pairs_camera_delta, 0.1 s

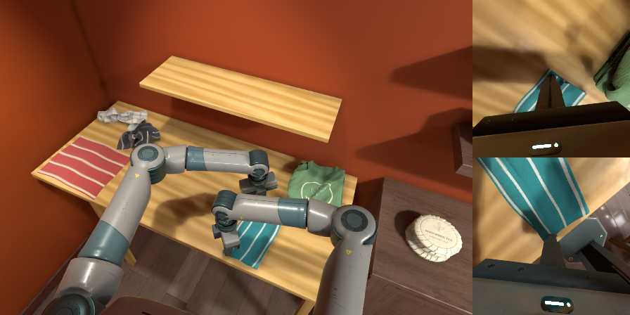R -28 326 1004, 0 73 68, 27 65 -71, 0. L 88 188 1134, 7 66 75, 96 -25 13, 3. Base. Camera 983, 2 -67 -74

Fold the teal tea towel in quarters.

R: position x=-1 y=-2 z=+3 | L: position x=-4 y=+1 z=+0 grip=-3 | base forward=+0 left=+0 turn_left=+0.0
